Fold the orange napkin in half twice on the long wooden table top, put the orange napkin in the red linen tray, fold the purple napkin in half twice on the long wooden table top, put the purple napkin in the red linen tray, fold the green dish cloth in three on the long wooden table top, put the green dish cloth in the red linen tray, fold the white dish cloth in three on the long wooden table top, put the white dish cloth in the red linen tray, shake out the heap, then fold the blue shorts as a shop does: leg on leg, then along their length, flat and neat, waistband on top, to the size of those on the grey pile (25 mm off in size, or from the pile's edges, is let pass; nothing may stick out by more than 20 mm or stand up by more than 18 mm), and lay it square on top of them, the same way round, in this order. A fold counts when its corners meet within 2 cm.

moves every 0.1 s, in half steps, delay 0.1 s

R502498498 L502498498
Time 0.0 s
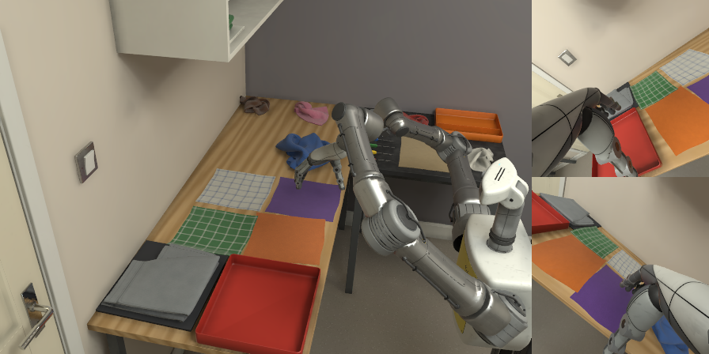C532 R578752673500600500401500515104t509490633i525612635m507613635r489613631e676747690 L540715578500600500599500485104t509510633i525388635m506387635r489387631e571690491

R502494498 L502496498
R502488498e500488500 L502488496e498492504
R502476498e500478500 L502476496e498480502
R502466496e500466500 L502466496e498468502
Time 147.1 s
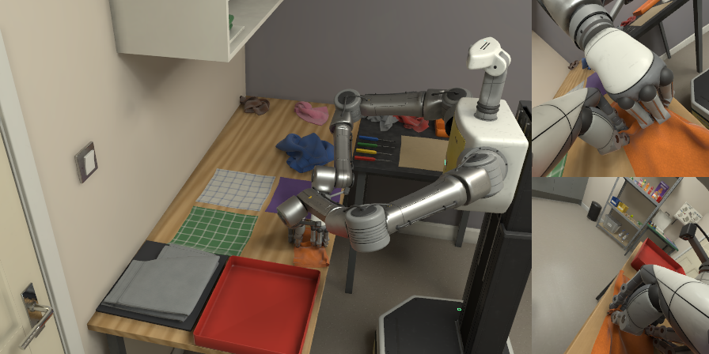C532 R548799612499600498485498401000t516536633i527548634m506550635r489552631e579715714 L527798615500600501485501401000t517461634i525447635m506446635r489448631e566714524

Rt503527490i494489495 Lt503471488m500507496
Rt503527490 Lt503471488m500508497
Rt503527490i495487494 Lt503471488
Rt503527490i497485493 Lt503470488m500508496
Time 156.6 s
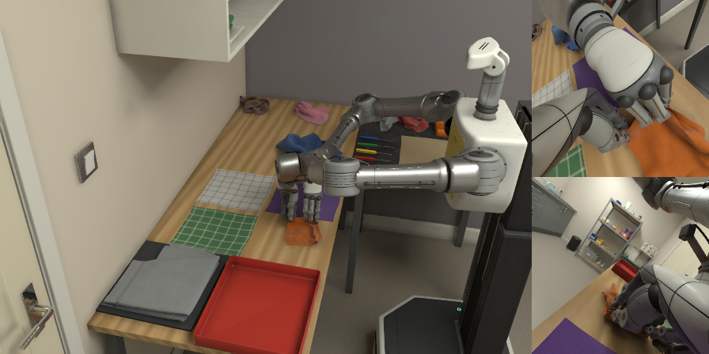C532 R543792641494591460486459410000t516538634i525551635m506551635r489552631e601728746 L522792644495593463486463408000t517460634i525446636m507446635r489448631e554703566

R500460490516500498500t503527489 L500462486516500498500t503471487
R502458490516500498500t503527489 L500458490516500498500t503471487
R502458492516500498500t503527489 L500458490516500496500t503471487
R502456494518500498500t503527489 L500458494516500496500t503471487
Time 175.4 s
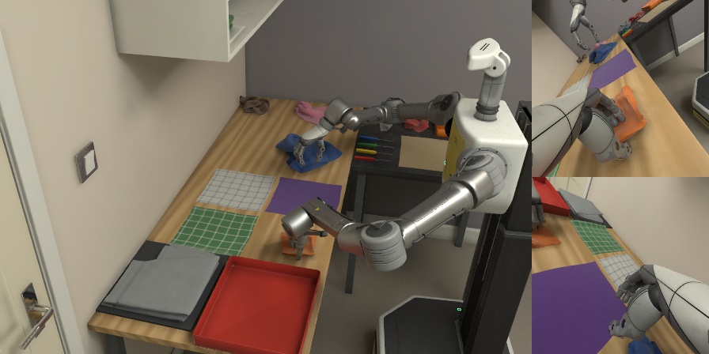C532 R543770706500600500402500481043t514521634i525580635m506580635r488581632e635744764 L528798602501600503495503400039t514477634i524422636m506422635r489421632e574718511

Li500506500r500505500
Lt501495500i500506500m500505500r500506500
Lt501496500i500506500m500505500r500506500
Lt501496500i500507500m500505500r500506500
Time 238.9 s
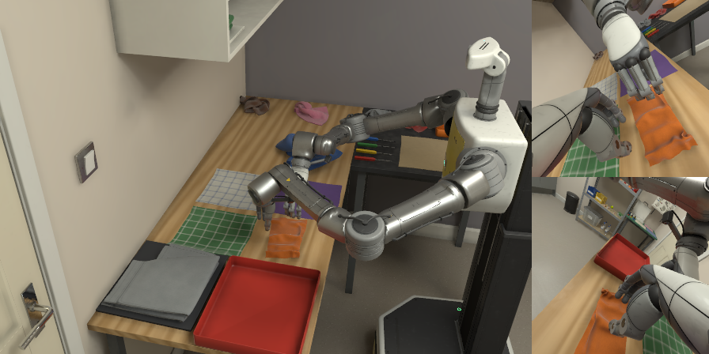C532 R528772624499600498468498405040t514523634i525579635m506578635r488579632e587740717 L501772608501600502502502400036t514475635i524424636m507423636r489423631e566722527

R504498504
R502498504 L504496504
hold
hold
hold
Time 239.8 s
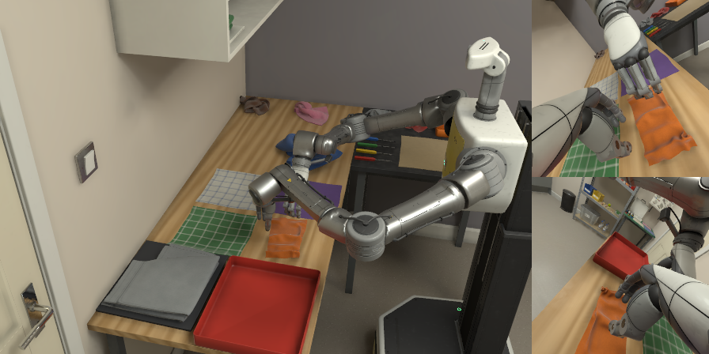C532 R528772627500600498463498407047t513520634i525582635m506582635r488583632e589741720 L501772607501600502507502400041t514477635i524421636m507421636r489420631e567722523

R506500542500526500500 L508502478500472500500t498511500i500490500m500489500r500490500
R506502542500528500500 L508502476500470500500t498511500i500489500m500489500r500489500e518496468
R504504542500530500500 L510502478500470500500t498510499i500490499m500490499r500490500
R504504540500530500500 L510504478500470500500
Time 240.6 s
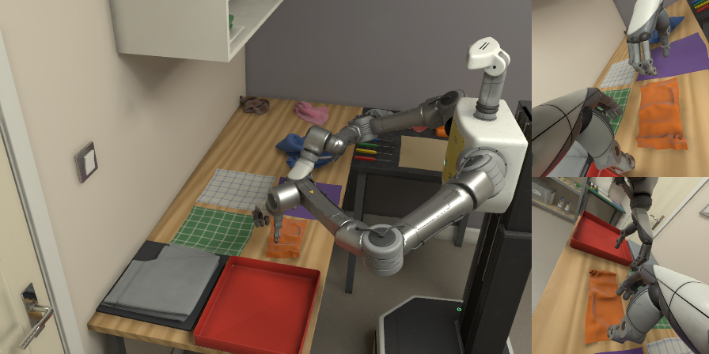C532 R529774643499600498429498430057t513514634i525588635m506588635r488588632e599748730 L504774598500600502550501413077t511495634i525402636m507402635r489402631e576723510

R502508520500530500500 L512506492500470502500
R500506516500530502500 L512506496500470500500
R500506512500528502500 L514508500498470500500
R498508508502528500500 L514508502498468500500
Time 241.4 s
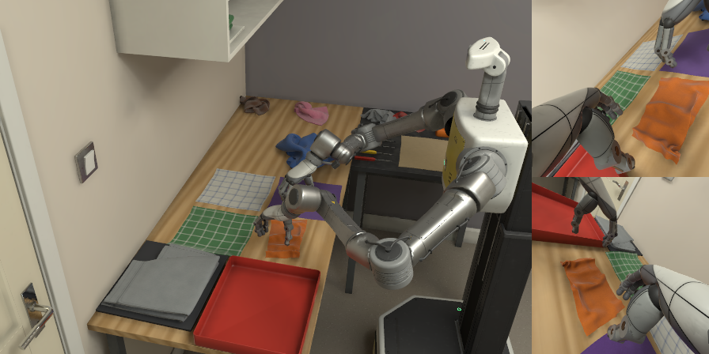C532 R528778648499600499406498467057t513514634i525588635m506588635r488588632e602756726 L509778596499600501583501444077t511495634i524402636m507402635r489402631e580732508

R498514504502530500500 L516514506498470500500
R498516504502530500500 L516514506498470500500e496526518
R498520504502528500500e498514480 L516518506498470500500e496526520
R498522504500528500500 L514520508498470500500e496530524
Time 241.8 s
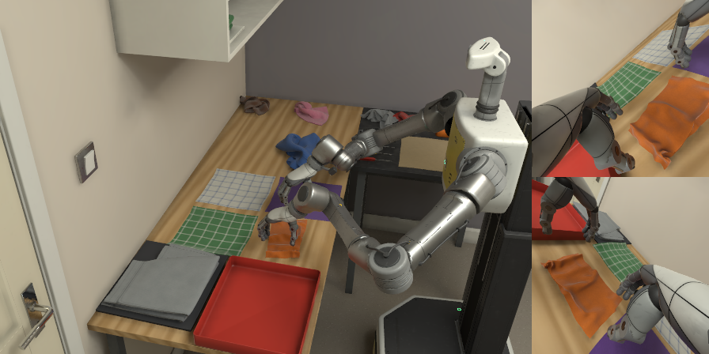C532 R527781649499600499401499488057t513514634i525588635m506588635r488588632e602760721 L512781597499600501594501465077t511495634i524402636m507402635r489402631e581738511

R498522502500530502500 L512522510500468500500e496534530
R498528502500528500500 L510526510500470500500e496534530
R498536498502518500500 L510536510498478500500
R498542496502508500500 L508542512498486500500
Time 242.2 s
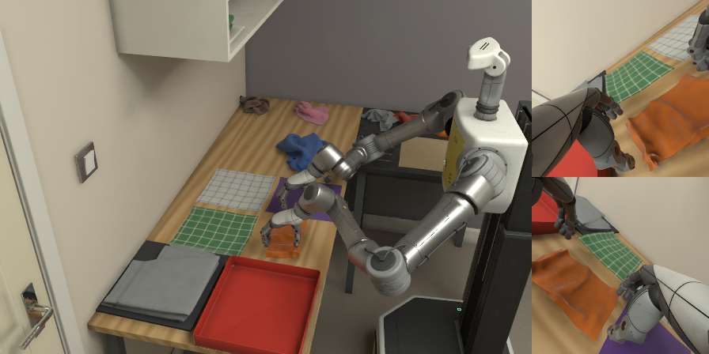C532 R526787650499600499400499509057t513514634i525588635m506588635r488588632e603764716 L514787599499600501599501486077t511495634i524402636m507402635r489402631e581745516

R498540496 L504540510498492502500
R500534496 L504534508500496502500
R500518498 L504520506500498500500
hold
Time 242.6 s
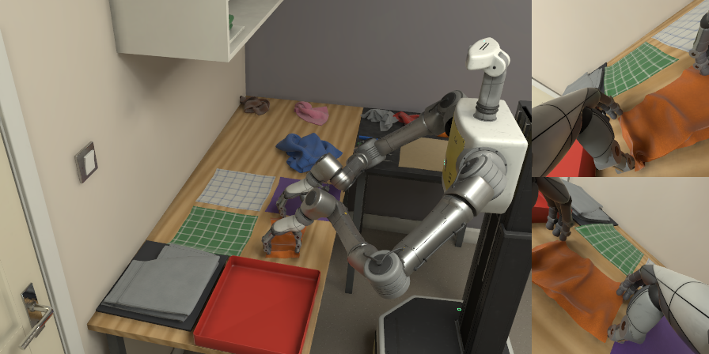C532 R525795648499600500401499510057t513514634i525588635m506588635r488588632e604767714 L514795601499600500600501492077t511495634i524402636m507402635r489402631e582750519

hold
L502498500
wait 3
L500498500
hold
hold
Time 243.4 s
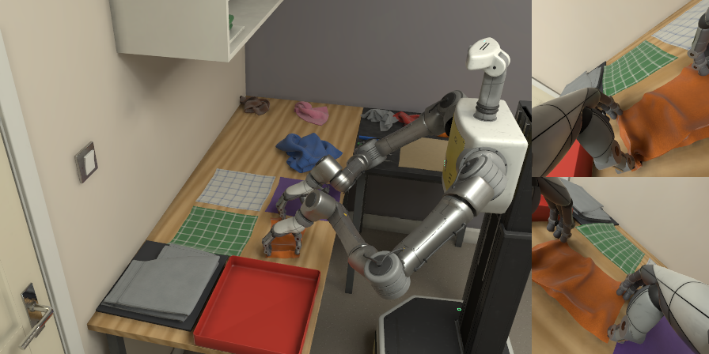C532 R525795648499600500401499510057t513514634i525588635m506588635r488588632e604767714 L514795601499600500600501492077t511495634i524402636m507402635r489402631e582750519

hold
R502504502 L502502498500496500500
R502508502 L502506496500492500500
R502512500 L502510496500488500500
R502514500 L502514494500486502500
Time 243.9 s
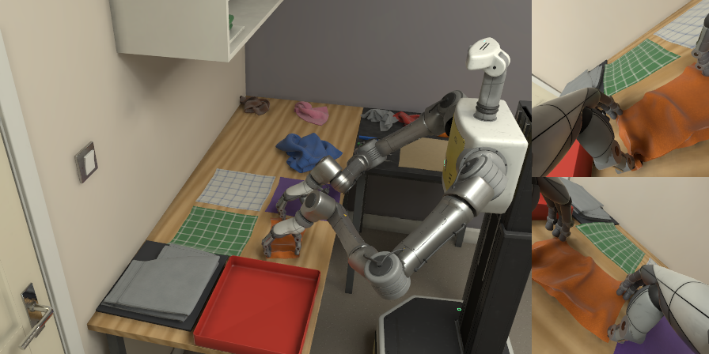C532 R525797649499600500401499510057t513514634i525588635m506588635r488588632e605767714 L514796600499600500600501496077t511495634i524402636m507402635r489402631e582752520

R502512500 L502514494500488500500
R502508500 L502510498500490500500
hold
L502504498498498500500
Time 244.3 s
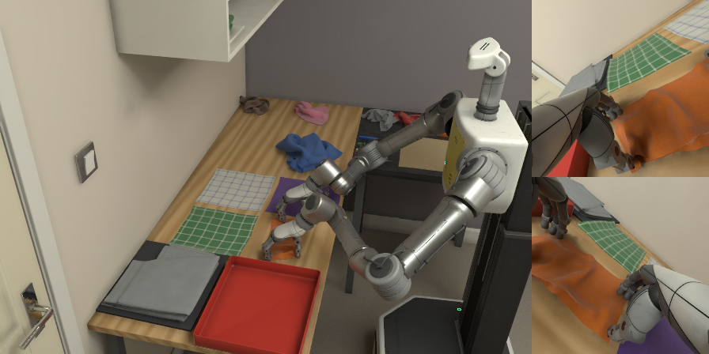C532 R525798648499600500401499510058t513514634i525588635m506588635r488588632e605768714 L514799599499600501600501504077t511496634i525402636m507402635r489402631e583754521

R502504500
Rm501500500
hold
R502504502
Rt500499500 L500504496
R502504504 L500504492
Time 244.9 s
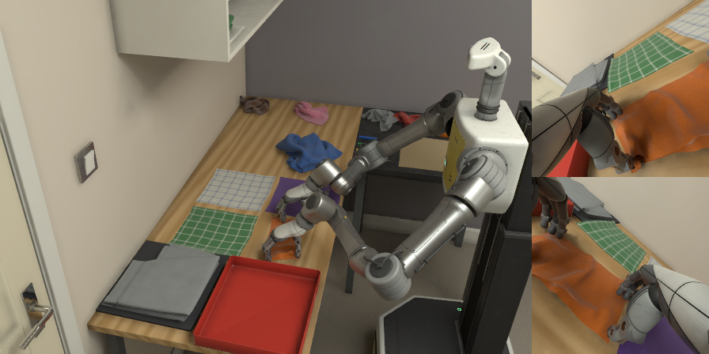C532 R525798648499600500401499510058t513514634i525588635m507588635r488588632e605768714 L514799599499600500600501504077t511496634i525402636m507402635r489402631e583754521

R504504506 L500502490i501500500
R504504506 L500502490i501500499m499500500
R504504508m499501501 L500504490
R502504508 L502502488t500499501
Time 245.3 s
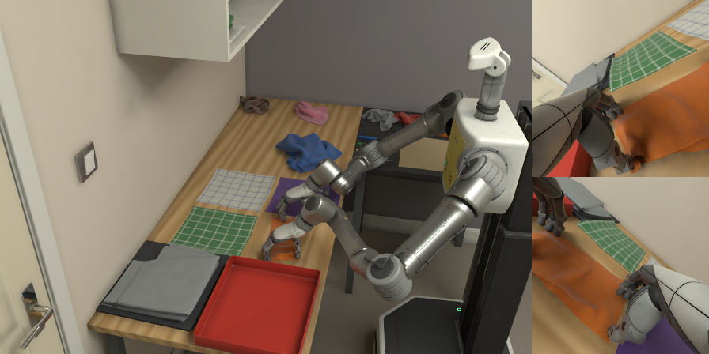C532 R526799649499600500401499510058t513514634i525588635m507588635r488588632e606768715 L513799597499600500600501504078t511496634i526403635m506402635r489402631e584753520

R502504508 L502502488i499500500
R502504508 L500502490
R504504508 L500504492
L500504494e500494494
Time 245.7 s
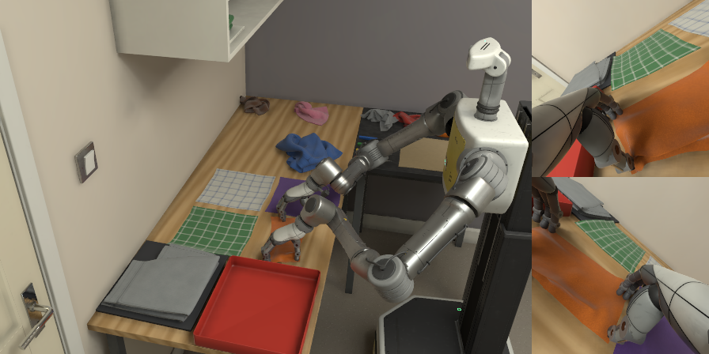C532 R526798650499600500401499510058t513514634i525588635m507588636r488588632e606768715 L513799595499600500600501504078t511497634i525403635m506403635r489402631e584753518

R502504506 L502504494t500498500i500504501m500501500r500503500
Lt500492500i500507501m500503500r500506500
Lt500487500i500510500m500504500r500507500
Lt500488500m500504500r500505500
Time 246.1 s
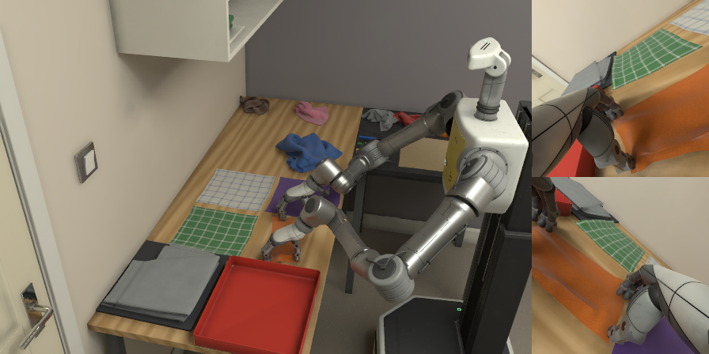C532 R526798650498600500401498510058t513514634i525588635m507588636r488588632e607768716 L513799594499600500600501504070t511493634i525409636m506405635r489407631e584752518

Rm499500500 Lt500492500m500504500r500505500
Lt500495500i500503500m500504500r500506500
Lt500497500m500504500r500506500
hold
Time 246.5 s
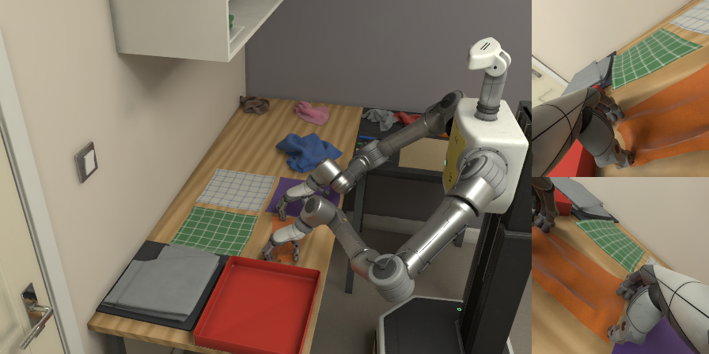C532 R526798650499600500401499510058t513514634i525588635m506588635r488588632e607768716 L513799594500600500600500504061t512490634i525415635m506410635r489414631e584752518

Lt500498500r500503500
Lm500501500
Rm501500500 Lt500498500i500499500r500501500
L500504500t499505501i500491502m500493501r500491502
L498504500t498515500i500480501m500482501r500479501
L496504502t497519499i500479500m500478500r500475500
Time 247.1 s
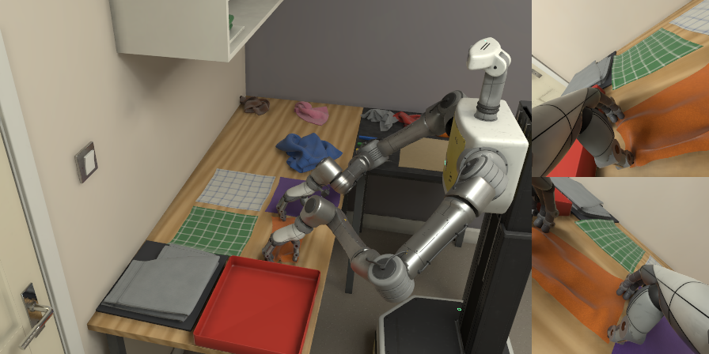C532 R526798651499600500401499510058t513514634i525588635m507588635r488588632e606768716 L513798594499600500600501504067t511492635i525410637m506407636r489411633e584752518

Rm500499500 L496506502t498517497i500479497m500481499r500480498
R502504502 L494504502t498512497m500485499
L494504500i500496499m500488499
R502504502t500500501 L494502500t500499500m499493499
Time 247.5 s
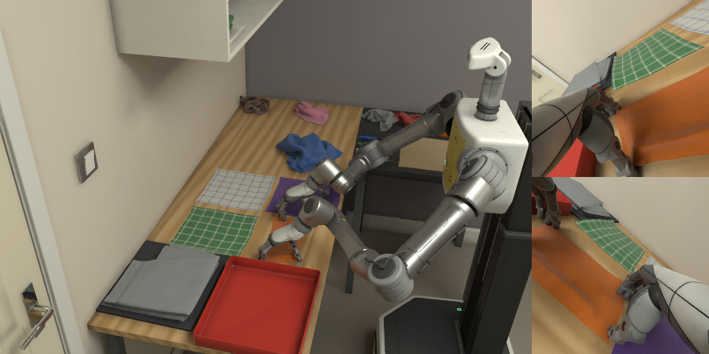C532 R526799650499600500401499510058t513514634i525588635m507588635r488588632e606768716 L512799594499600500600501504104t508513632i525386634m507386635r489388631e584752518

R502504500m499500500 L492502500
L492502500i500501500m499498499
L494500502m499500500
L494500502m499501500
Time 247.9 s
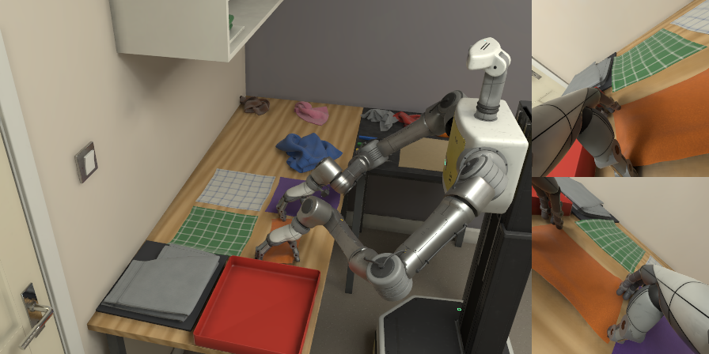C532 R526798650499600500401499510058t513514635i525588635m506588635r488588632e606768715 L510799594498600500600502504104t509511633i525387635m507382634r489387631e583752519

Rt500500499 L494500502m499502500
R502504500 L496502500m499502501
L498502500m499502501
Lm499502501
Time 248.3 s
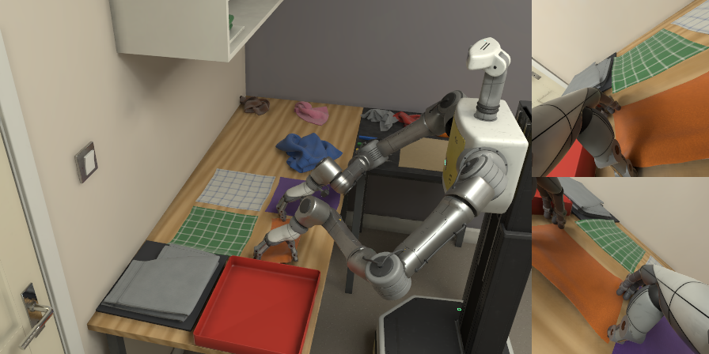C532 R526799650499600500401499510058t513514634i525588635m506588635r488588632e606768715 L509799595498600500600502504104t509511633i525388635m507385634r489387631e582752520

Rm501500500
L502502500m499501501
Lm499501501
Rm500501501
R500498502t500503500i500497500m500498500r500497500 L502498500t501493501i500506501m500504500r500503500
R500484502t501506500i500494500m500494500r500494500e492490504 L502488500t502490501i500509501m500507500r500507500
R502468502500500502500t501509500i500491500m500491500r500491500e490484506 L502476500t502488501i500511501m500510500r500510500
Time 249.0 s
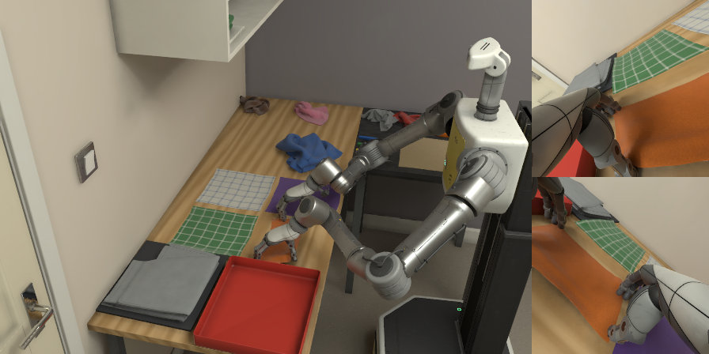C532 R526798650499600500401499510053t513516634i525585635m507585635r488586632e606768716 L508798595499600500600501504096t510504634i525394636m506390635r489391631e582751520

R504456502498496504500t502511500i500489500m500489500r500489500e490482510 L502462502t502489500i500510500m500510500r500511500
R504458502498488504500t502510500i500489500m500489500r500489500 L504458502500504500500t502490500i500510500m500511500r500510500
R502466506498478506500t501509500i500489500m500489500r500489500 L502464502500512500500t502490500i500510500m500511500r500510500
R500470512498472510500t501508501m500493500r500494500 L500470504500518500500t502489500i500511500m500511500r500510500
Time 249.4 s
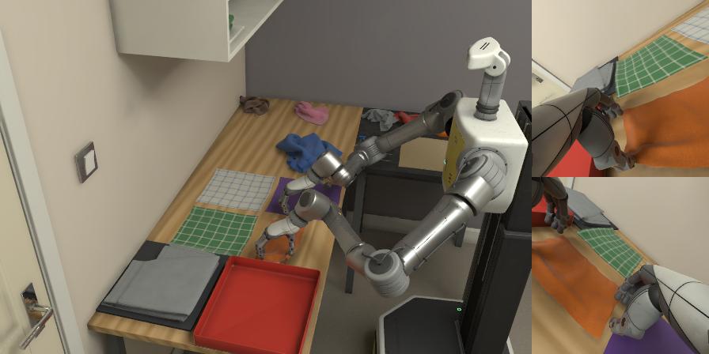C532 R526790651496600499400496502027t515528634i525571635m507571635r488572632e605764720 L508791595499600500600501500070t512491634i525407636m506404635r489404631e581747518

R500476518496470510500t501507501i500495500m500495500r500494500 L502474506500520500500t502489501i500511500m500511500r500511500
R498478522496470510500t500502500i500496500m500496500 L502474508500520500500t502489501i500511500m500511500r500511500
R498480524496470510500t500501500i499500500m499500500 L500478512500522500500t501491500i500510500m500511500r500511500
R498484524496470510500t501509497i499495498m500497499 L500480514500522500500t501493500i500506500m500511500r500510500
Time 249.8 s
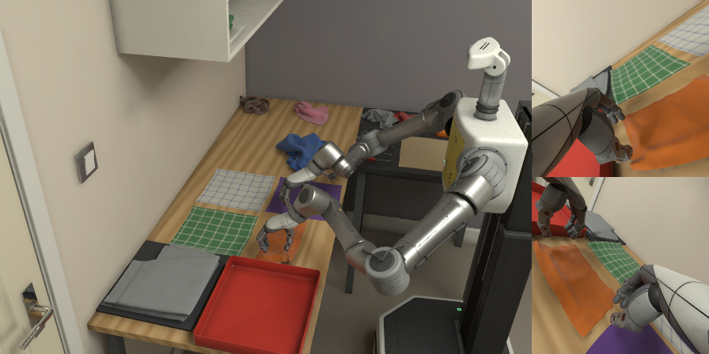C532 R525785654489599495403488480016t516534634i525566635m507566635r488566632e608761730 L508786596499600500599501485042t514478634i525421636m506418635r489418631e580743516

R496486526496470510500t500501500i500499500m500499500 L500482514500522500500t500497500i500504500m500505500r500505500
R494488526496470510500t500502500i500499500m500499500 L500482516500522500500t500500499i500503500m500501500r500503500
R494490524496470512500t500508498i500496499m500498499 L500482520502522500500t501488497i500509498m500503499
R492492520496470510500t500499500i500501500m500501500 L500484520502522500500t500499500i500501500m500502500
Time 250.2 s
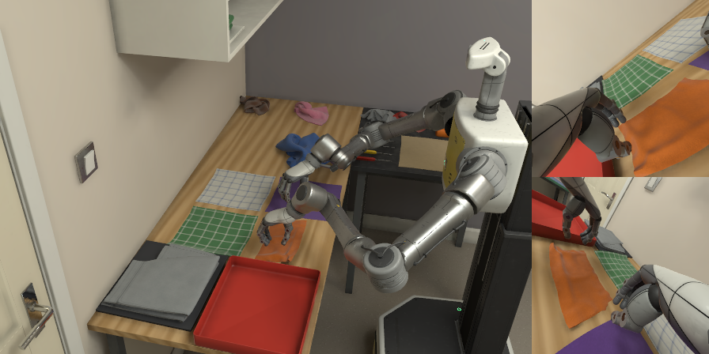C532 R523783659483598490411480459009t517539634i524563635m506565635r488566632e612756739 L508783600499600500595501469032t515473633i525427635m506424635r489424631e579740515

R492494516496468510500m500501501 L500488520500522500500t500493499i500503499m500502499
R490496512494470510500t499494502m500501501 L500488520500522500500t499505502i500496501m500500501
R490500508490472510500 L500488520500520500500e488484506
R490500506486472510500 L500490520500520500500t499504501e486482508
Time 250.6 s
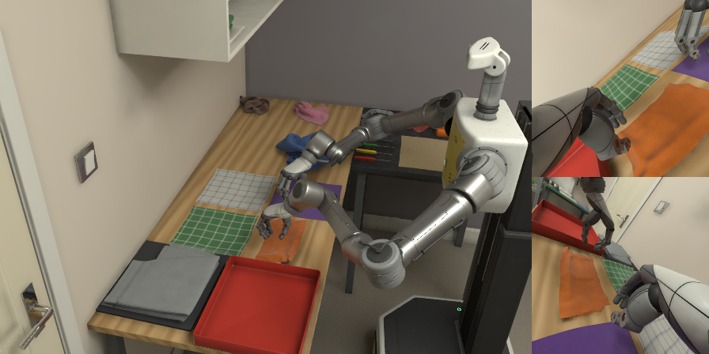C532 R521782661479596482424472442013t516536634i525565635m507565636r488566632e614751746 L508781604499600500589501454030t515472634i525426635m506425636r489424631e577737516

R488500506484474510500e496462524 L500490522502522500500
R488500506484474510500 L500490524502522500500
R488502506484474510500 L500490524500522500500
R484502508484474510500e474438512 L500492526500522500500
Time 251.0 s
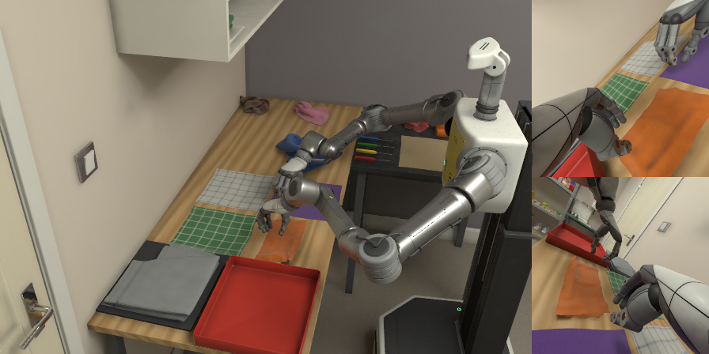C532 R518782662476592467439460431013t516536635i525565635m507565635r488566632e613741751 L507779609499600500580501440032t515473634i525426636m506425636r489424631e574733518

R482502510484476510500e474456500 L502492528502522500500
R480502510486476510500e480500482 L502492532502522500500
R482502504486474510500e486542464 L500492534500522500500
R484504502484472510500e488562452 L500494536500520500500
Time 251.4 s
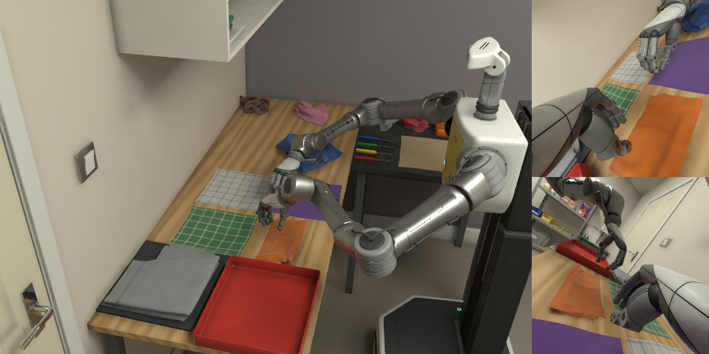C532 R513783663476585454456448427013t516536635i525565635m507565635r488566632e610740749 L507778616500600501569501428032t515473634i525426636m506425636r489424631e571731521

R482506504484472510500 L500494538500520500500
R482508504484474508500 L500494538500522500500
R482508504486476508500 L500494536502520500500
R486510504488478508500 L502496530502516500500
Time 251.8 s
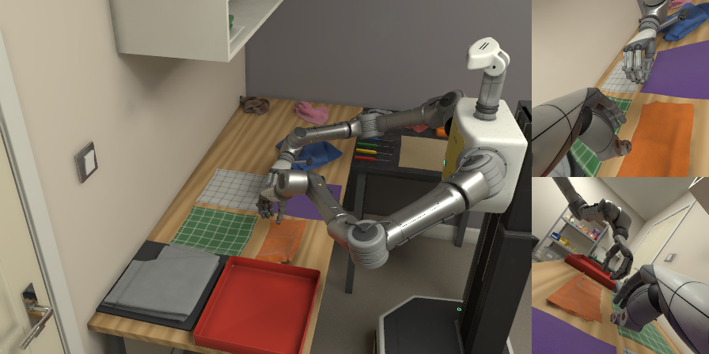C532 R509785664481578440474437427013t516536635i525565635m507565635r488566632e605750737 L507777624500600501558501418032t515473634i525426636m506425636r489424631e567729527

R490508502492484506500 L502496526500512500500
R494504500494490504500 L502496516500508502500
hold
L504498502
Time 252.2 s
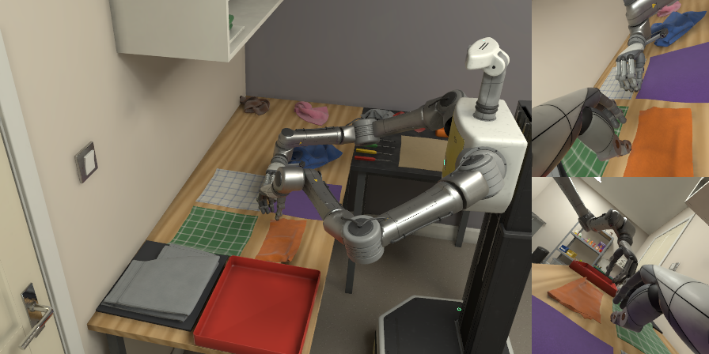C532 R507786664483574434482432429013t516536635i525565635m507565635r488566632e601751731 L507777628499600501552501415032t515473634i525426636m506425636r489424631e566729530

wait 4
R502498498
hold
hold
hold
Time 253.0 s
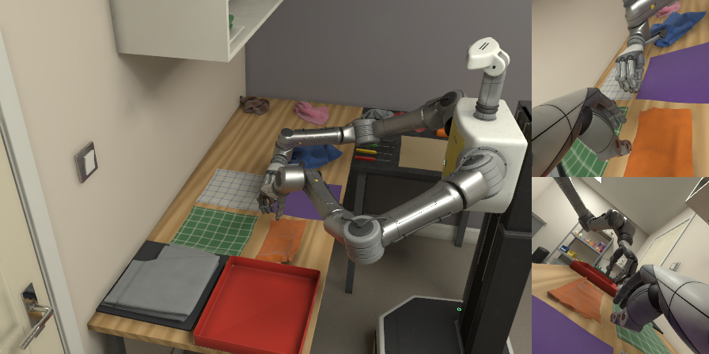C532 R507786664483574435482433428013t516536635i525565635m507565635r488566632e601751731 L507777628499600501552501415032t515473634i525426636m506425636r489424631e566729530

R504498498502504498500t500498500i500502501m500502500r500502500 L500498494500498500500t500501500i500498500m500498500r500499500
R506496496506508496500t499494500i500506501m500506500r500506500 L498498486500494500500t499505500i500495500m500495500r500495500
R508494492508514496500t499491500i500509500m500509500r500509500 L498498480500490500500t499507500i500493500m500493500r500493500
R508492492510520494500t498490500i500510500m500511500r500510500 L498498474500486500500
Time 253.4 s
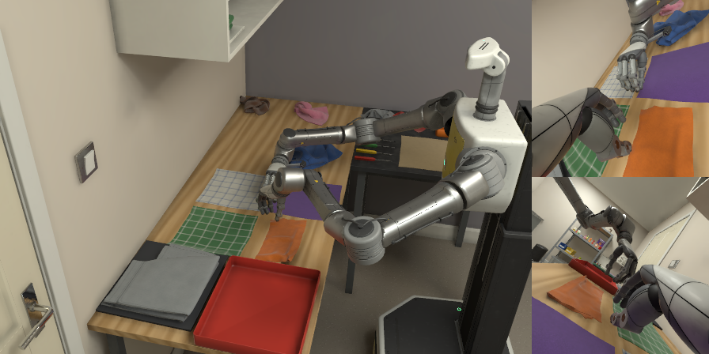C532 R508786663482577439476436427024t515531635i525571636m507571635r488572632e603751734 L506777626500600501556501417040t514477635i525421636m506421636r489420631e567729529

R510492490512524492500t498489500i500511500m500511500r500511500 L496500470500484500500
R510492488514526492500t499492499e512464542 L496502468500482500500
R510492488514526492500e500448540 L496502470500482500500
R508492488514526492500 L496502470500482500500
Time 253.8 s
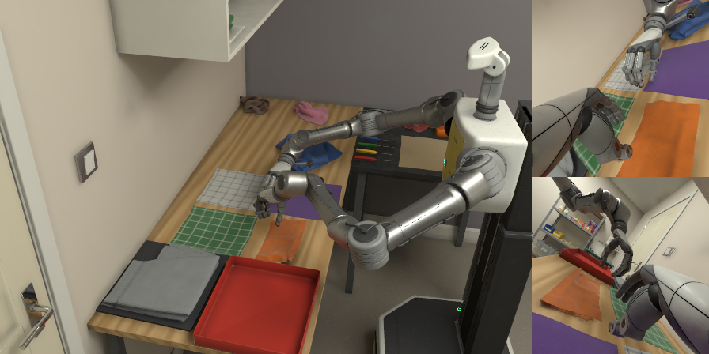C532 R509785661477584450459445427045t514520634i525581636m507581635r488582632e606743743 L505777619500600501566501425046t513480634i525418636m506418636r489417631e569730525

R508496488512526494500 L496502472498484500500
R506496492512524494500e486438518 L496502476498486500500
R510494488512522494500e498488504 L498502476500484500500
R512494482512522492500e514548490 L498504476500482500500
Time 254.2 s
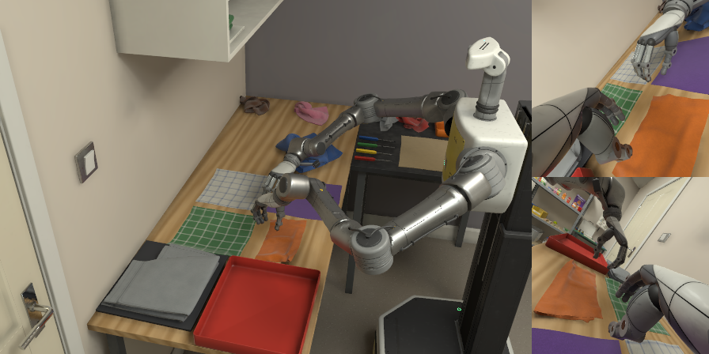C532 R510785660474589462444455431046t514520634i525582636m507582635r488583632e605733748 L503778614500600501574501433046t513480634i525418636m506418636r489417631e571732522

R512496482512526492500e518578476 L498504476500482500500
R506498488512528492500 L496502478500482500500
R504498488512528492500 L498502478500482500500
R504498486514528492500 L498504478498482500500
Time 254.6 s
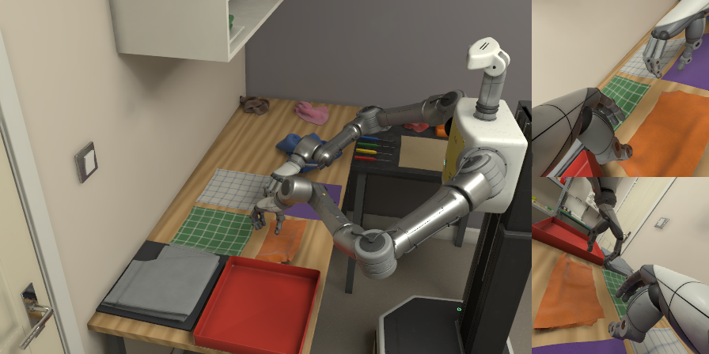C532 R511784657475594475428465440046t514520634i525582636m507582635r488583632e608746743 L503779609500600501583501444046t513480634i525418636m506418636r489417631e573734520

R504498486512528492500 L498506478498482500500
R504498488508530490500 L498508478500482500500
R504500490504530488500 L498508480500482500500
R504502488504530488500 L498508480498482500500e504504498
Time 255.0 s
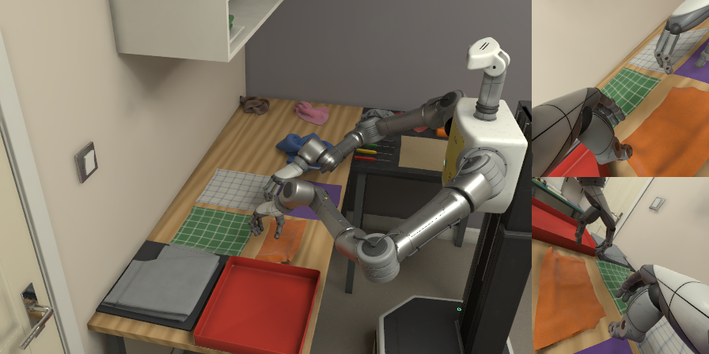C532 R512784655478596485415474455046t514520634i525582636m507582635r488583632e607753736 L502781604500600501589500455046t513480634i525418636m506418636r489417631e574736518

R504504488504528488500 L498510480498482500500
R504504488506528488500 L498510480500482502500
R504506488506528488500 L500514484500482500500
R504508486504530488500 L500516486500482500500
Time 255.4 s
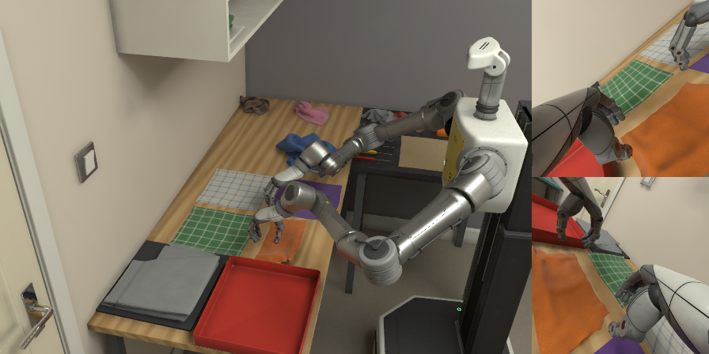C532 R513785652484598492405483473046t514520634i525582636m507582635r488583632e604756728 L501784600500600501595500468046t513480634i525418636m506418636r489417631e576737518

R504510486504530488500 L500516488498484500500
R504510486506528488500 L500516490498484500500
R502510486506528488500 L500518494500484500500
R500512486504528488500 L502522496500484500500
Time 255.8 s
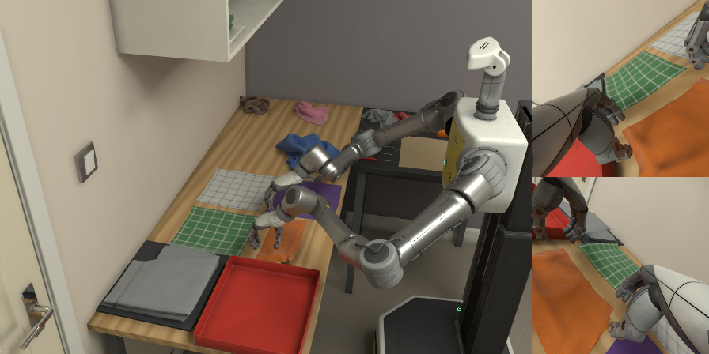C532 R513788650492600497401492494046t514520634i525582636m507582635r488583632e600759719 L500788598500600501598500480046t513480634i525418636m506418636r489417631e577741519

R500518486504526488500 L502526500500488500500
R500522486504524490500 L502532500
R500526488502520494500 L502532502
R500532490500514498500e496508474 L504526502
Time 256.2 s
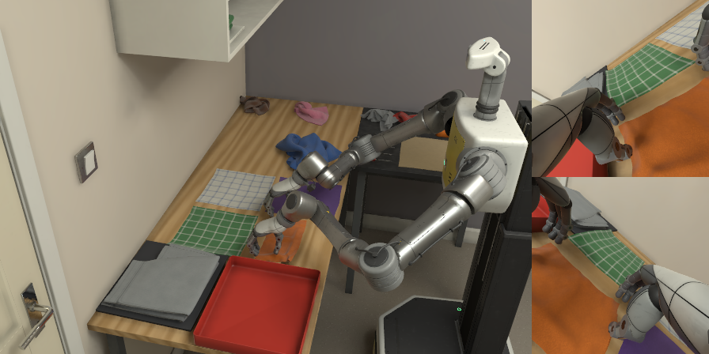C532 R513793647499600499401499512046t514520634i525582636m507582635r488583632e597760710 L500795597501600501599499485046t513480634i525418636m506418636r489417631e578745521

R502528494500508498500 L504514504
R502512500500504500500 L502504502
hold
hold
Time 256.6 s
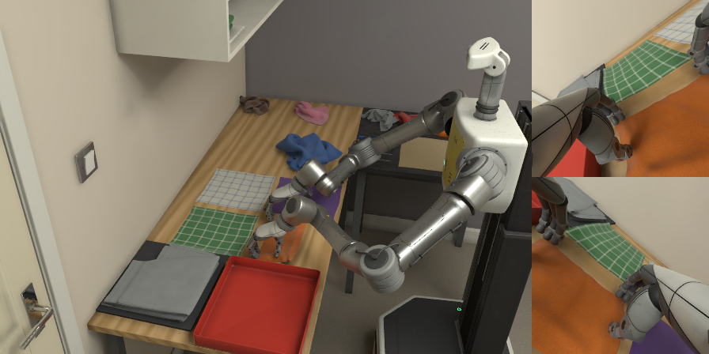C532 R513797646499600499401500516046t514520634i525582636m507582635r488583632e597761708 L500797598500600501599500485046t513480634i525418636m506418636r489417631e578746521

R502498500
R502500500 L504500502
R504504500 L504506502500500502500
R504510500500500502500 L504508500500500504500
R504512502 L504510500
